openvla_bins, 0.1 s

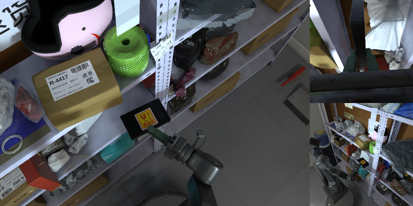R -10 94 983, -83 -53 19, -2 37 93, 19. Camera 2102, 1 -37 -93

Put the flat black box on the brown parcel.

134 122 112 128 130 133 0
